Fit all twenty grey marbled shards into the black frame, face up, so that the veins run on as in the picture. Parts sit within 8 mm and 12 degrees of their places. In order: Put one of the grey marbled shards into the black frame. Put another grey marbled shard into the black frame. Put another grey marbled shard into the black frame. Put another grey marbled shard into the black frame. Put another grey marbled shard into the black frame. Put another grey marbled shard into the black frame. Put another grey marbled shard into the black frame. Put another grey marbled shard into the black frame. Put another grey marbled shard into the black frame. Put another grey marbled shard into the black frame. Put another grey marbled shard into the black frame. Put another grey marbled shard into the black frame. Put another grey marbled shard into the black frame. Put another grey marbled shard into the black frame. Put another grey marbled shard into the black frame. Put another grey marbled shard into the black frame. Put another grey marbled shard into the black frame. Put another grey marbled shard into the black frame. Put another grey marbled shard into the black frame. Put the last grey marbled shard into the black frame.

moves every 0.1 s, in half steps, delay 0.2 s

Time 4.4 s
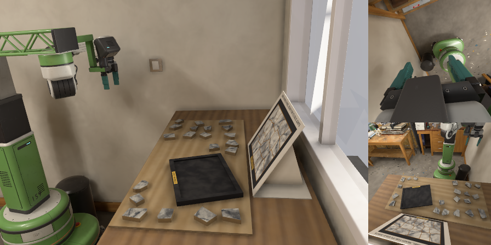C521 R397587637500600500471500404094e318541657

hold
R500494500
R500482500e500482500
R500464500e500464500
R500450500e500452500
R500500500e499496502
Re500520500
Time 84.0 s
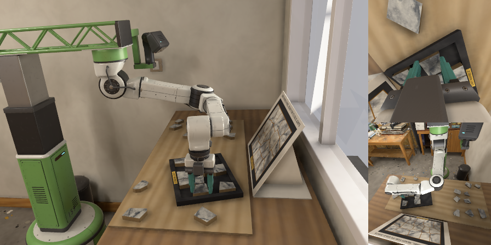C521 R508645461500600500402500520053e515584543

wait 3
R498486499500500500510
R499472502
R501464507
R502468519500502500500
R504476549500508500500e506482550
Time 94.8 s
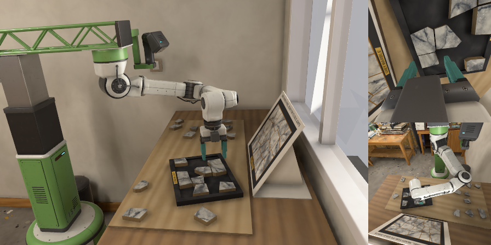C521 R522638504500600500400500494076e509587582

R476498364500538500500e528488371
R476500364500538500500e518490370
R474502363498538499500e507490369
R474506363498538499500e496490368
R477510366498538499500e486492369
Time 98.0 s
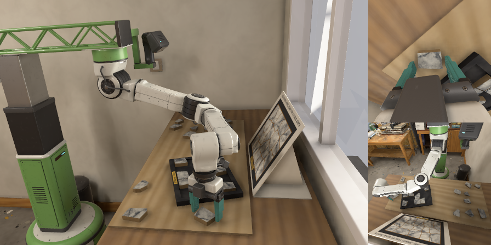C521 R510649434500600500419500559072e508587516

R500500500500500500460
R500500500500500500490
R500500500500500500490
R500488500500500500490
R500468500e506478501
R500452504
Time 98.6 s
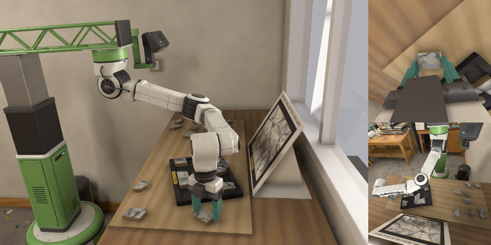C521 R510649434500600500419500559061e508587516

R502450510500496500500
R503458533500488500500
R509468565500480500500
R513482597500470500500e527500595
R516492618500462500500e525506614
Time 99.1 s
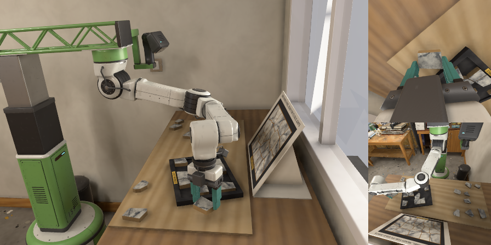C521 R511638438500600500416500554061e512582523

R516498630502458501500e517512628
R518500635502458501500e507516630
R518500635502458501500e497514631
R518500635502456501500e489512631
R518502635502456501500e478514630
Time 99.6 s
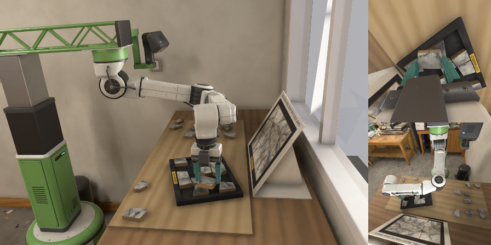C521 R515636470501600500403501523061e515584556

R518502635502458501500e468514628
R517504633500458500500e458514625
R517508628500458500500e451512617
R514508613502464501500e450510600
R511504591502472501500e456508576
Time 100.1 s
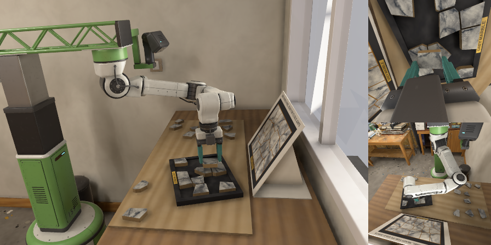C521 R519637504501600500401501484061e506588589

R508502563500480500500e467502555
R504500536500488500500e482498531
R502500514e493502510
R500500504e498500504
hold
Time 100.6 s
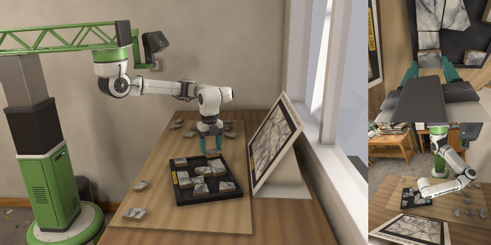C521 R521638522500600500406500465061e498589601

R500498500
hold
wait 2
R500504500
R500510500
R500514500
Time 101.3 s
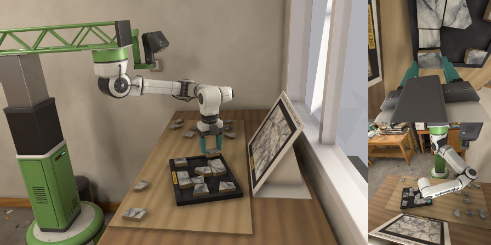C521 R522638523500600500406500465061e498589601

R500518500
R498520499
R498520499
R500516500
R500512500
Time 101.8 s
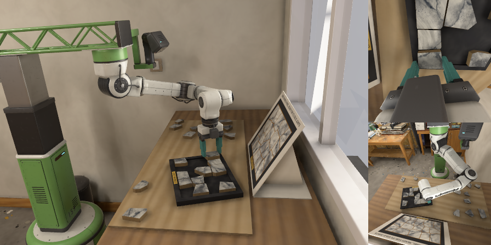C521 R522643522500600500406500465061e497592601

R500508500
R500504500
hold
hold
R500500500500498500510
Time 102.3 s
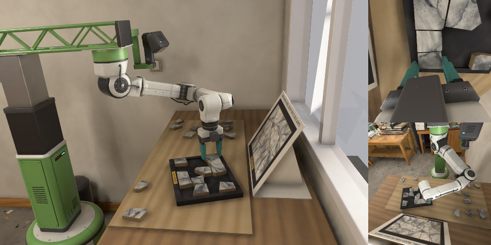C521 R522645522500600500406500465061e497593601

R500500500500498500507
R500500500500500500500
hold
hold
hold
hold
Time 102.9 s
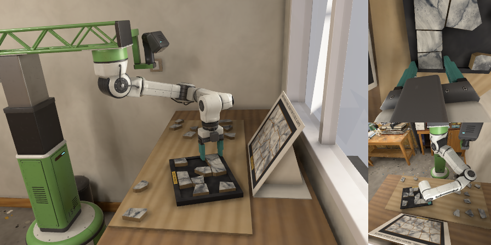C521 R522645523500600500406500465068e497593601

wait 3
R500486500
R499472502
R499466506500498500500
R500468518500492500500
R501476550500478500500
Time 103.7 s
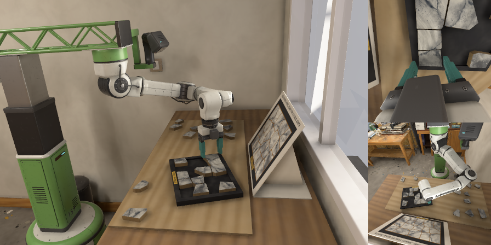C521 R522641523500600500407500464068e497591602

R501484581500464500500
R501492611500452500500e429498581
R503496625500444500500e419472591
R503498634500440500500e412466587
R502498636500440500500e407480576
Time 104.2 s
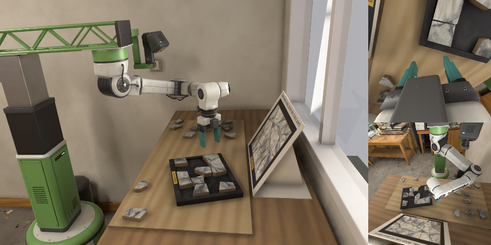C521 R522637545500600500424500435068e484588618

R502500636499440502500e408496561
R504500637501440503500e411502551
R503502634502442501500e415500542
R503504634501442498500e423500532
R502510632501442498500e428502526
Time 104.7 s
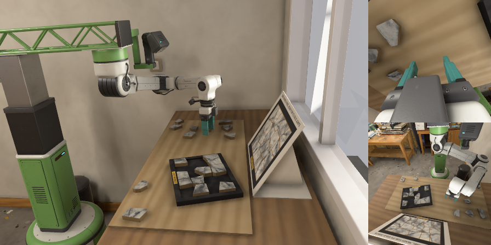C521 R523637580500600500468499405068e460586633

R504512623500444500500e441504519
R503510603502454501500
R502506580502466501500
R500502547500480500500
R502500523500490500500
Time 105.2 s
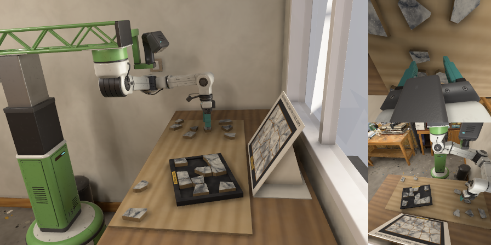C521 R523640609500600500512500401068e446587638

R501500507
hold
hold
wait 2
R500508500501500498500
R501518498
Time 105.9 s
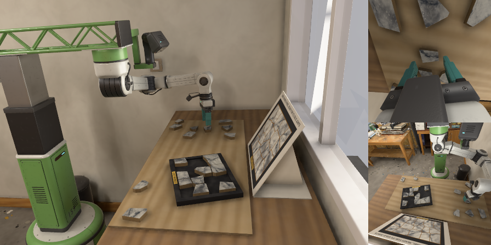C521 R523640612500600500516500401068e445587638

R499528497
R498532499
R498530499
R500524500
R500514500
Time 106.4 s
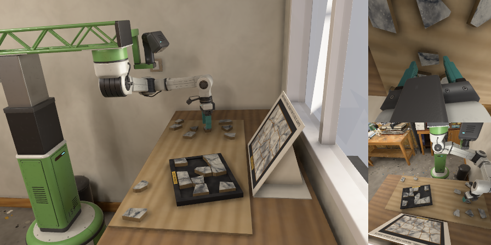C521 R523646612500600500516500401068e444591637

R500506500
R500502500
hold
hold
hold
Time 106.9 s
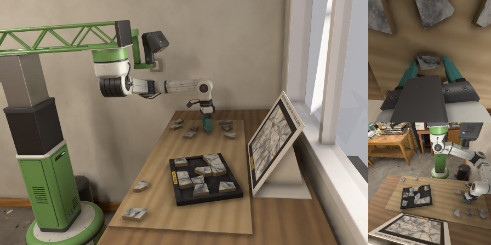C521 R523649612500600500516500401068e444592637

R500498500500498500460
R500498500500498500460
R500500500500500500460
hold
R500500500500500500460
R500498500500500500460
